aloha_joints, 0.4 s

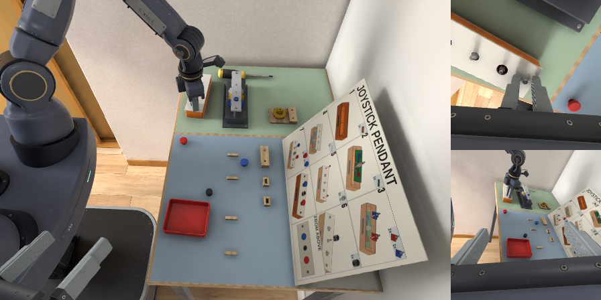R joints 35 -6 1 125 53 80 27, 330 -191 1121, 32 89 -32, 90 -18 40, 110. L joints 40 35 27 106 131 -48 37, 429 339 852, 0 0 -100, 33 -94 0, 16. Torso joints 515. Base. Camera 543 -302 1524, -1 57 -82, 100 4 1
[0.692, 0.605, 0.477, 1.844, 2.288, -0.839, 0.650, 0.15, 0.607, -0.099, 0.009, 2.180, 0.919, 1.404, 0.468, 1.00, 0.515, 0.000, 0.000, 0.000]

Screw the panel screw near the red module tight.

[0.570, 0.574, 0.320, 1.847, 2.382, -0.783, 1.487, 0.15, 0.607, -0.100, 0.010, 2.178, 0.919, 1.405, 0.470, 1.00, 0.514, 0.000, 0.000, 0.000]
